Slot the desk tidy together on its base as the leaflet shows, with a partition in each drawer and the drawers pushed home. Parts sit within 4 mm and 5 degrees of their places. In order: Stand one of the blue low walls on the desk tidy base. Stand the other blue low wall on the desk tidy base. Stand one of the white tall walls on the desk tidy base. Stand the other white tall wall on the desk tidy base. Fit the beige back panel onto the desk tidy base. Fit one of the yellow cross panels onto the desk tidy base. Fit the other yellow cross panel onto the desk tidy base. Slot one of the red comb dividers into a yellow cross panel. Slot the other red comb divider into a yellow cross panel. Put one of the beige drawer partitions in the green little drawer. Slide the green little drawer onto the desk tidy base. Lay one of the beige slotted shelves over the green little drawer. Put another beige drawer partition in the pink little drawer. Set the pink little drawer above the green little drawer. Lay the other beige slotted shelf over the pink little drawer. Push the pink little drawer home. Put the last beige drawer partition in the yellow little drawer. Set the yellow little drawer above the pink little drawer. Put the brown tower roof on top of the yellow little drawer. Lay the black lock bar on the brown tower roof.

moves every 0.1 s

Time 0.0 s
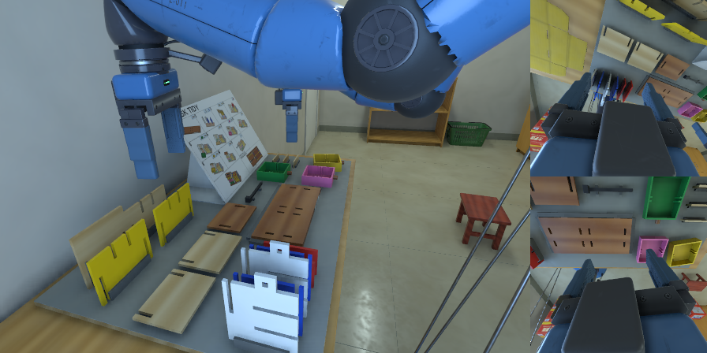C524 R518558453500600500513500599094e576523403 L459538359500600500513500599094e524497316

hold
B501498495
B503491482
B505483466
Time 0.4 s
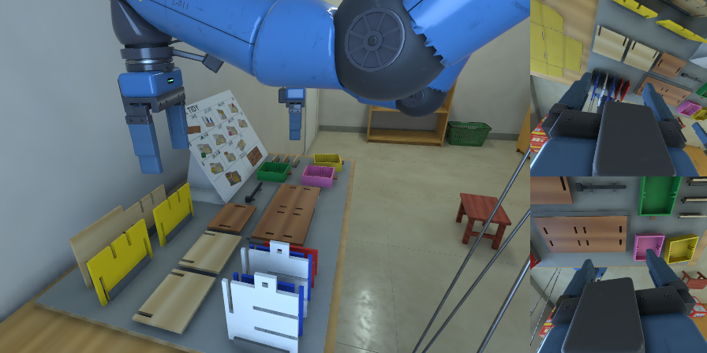C524 R522557458500600501517499599094e577523405 L459538365500600501517499599094e523497320

L500500505 B506475453
B508470442
B509467436
B508467435
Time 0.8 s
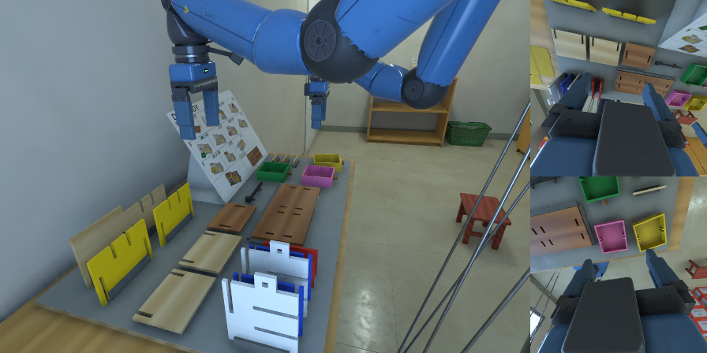C524 R546559487500600500535500594094e589523422 L467538408500600500535500594094e522497347

B507469439
B507474448
B505481461
B503489477
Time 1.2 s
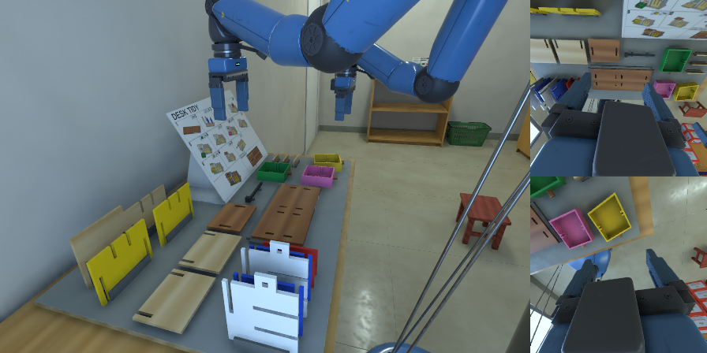C524 R569559505500600500548501588094e603523436 L480538438500600499548501588094e525497373

hold
hold
hold
hold
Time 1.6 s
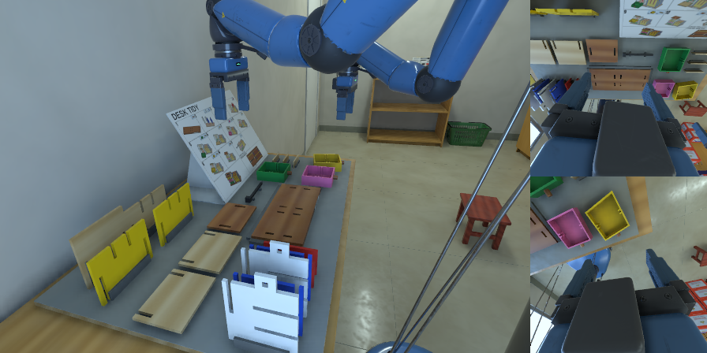C524 R569558504500600500548500588094e604523437 L479538438500600500548500588094e525497375

hold
hold
hold
hold
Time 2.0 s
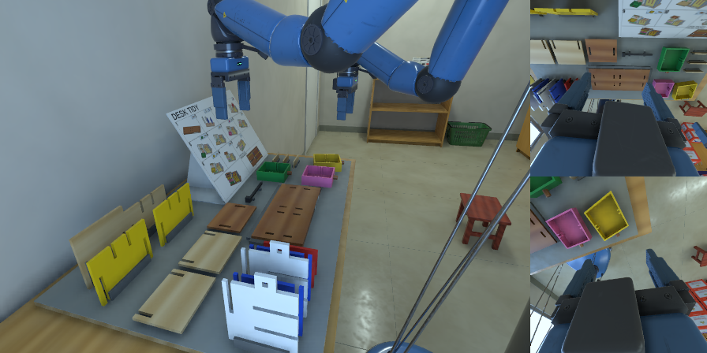C524 R569559505500600500548500588094e604523437 L480538439500600500548500588094e525497375

hold
hold
R512497497503496511500 L505507485500499501460
R524495496506492521500 L511514471501497502460
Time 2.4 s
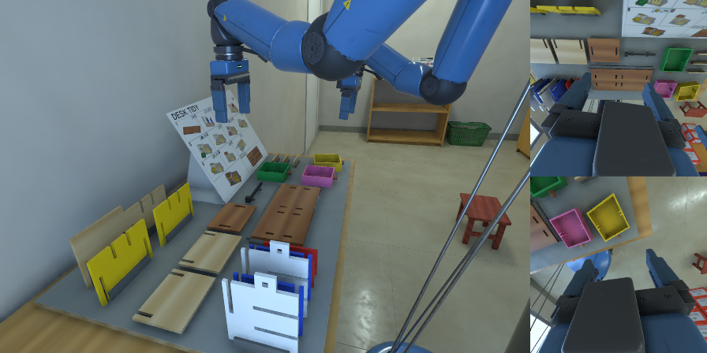C524 R572558504489599503544502590094e607524434 L480541434499600500547500588094e526499373

R530492494508490525500 L515519461501495503460
R531490492509490527500 L516520457501495504460
R530490492508490526500 L515521455501494504460
R527491493508490524500 L513522455501494504460
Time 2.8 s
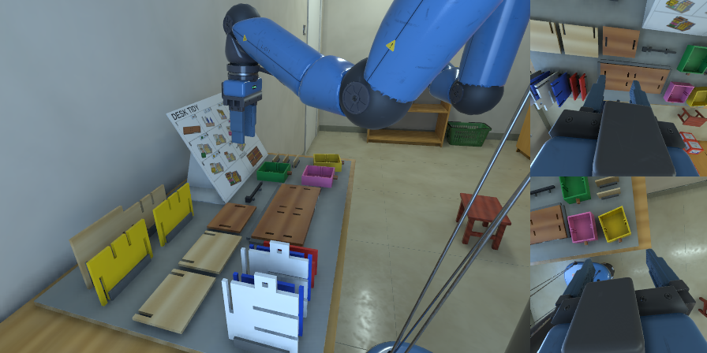C524 R586554500450586511528504596094e616527419 L487549415493600503539500592038e536515356

R523492495507492521500 L512522455501495503472
R520494496505493518500 L513520455501496502500
R517495497504494515500 L515519455500497501500
R514496498503496512500 L517518455
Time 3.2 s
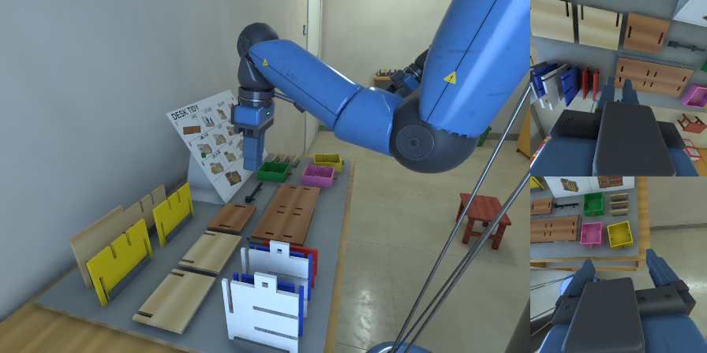C524 R594551498428569512518501598094e617527415 L492558394490599504534500594018e548524338

R510497498502497508500 L517517455500499500500
R505498498502498504500 L517518455500499499500
R502499499 L517519455
R500500500 L517519455499499499500
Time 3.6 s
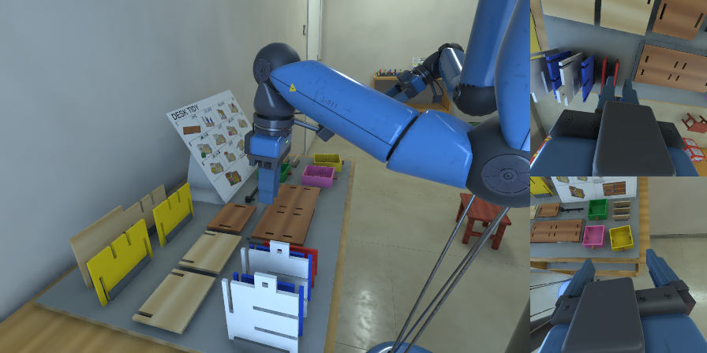C524 R596550498424564512515499599094e617527416 L499566374491600504533499594018e561527323

L517519455
L518518457
L517517462
L513515469
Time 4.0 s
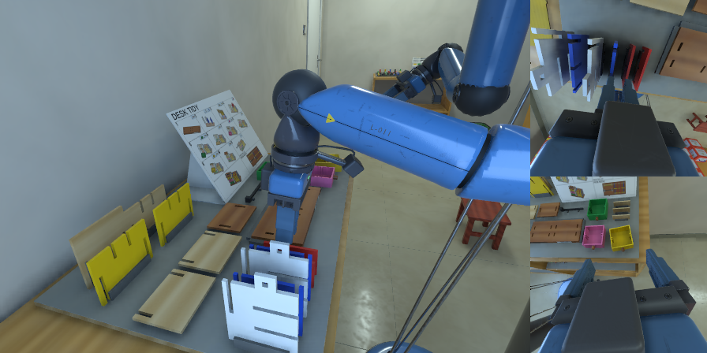C524 R596550498424564512515499599094e617527416 L506574355492600503533499595018e576526312

L507510481
L503506492
hold
hold
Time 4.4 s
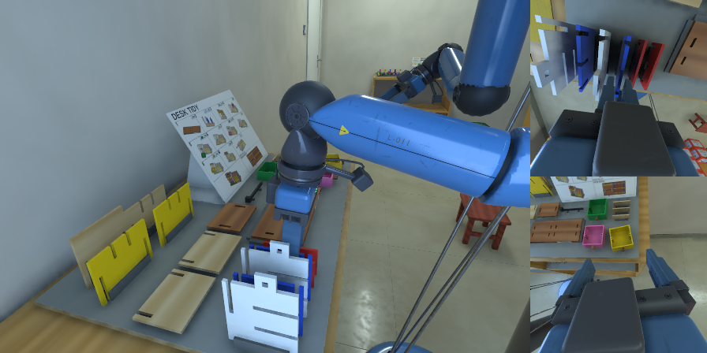C524 R596550498425564512515499599094e617527416 L507577352491600503533500595018e581525310

hold
hold
hold
hold
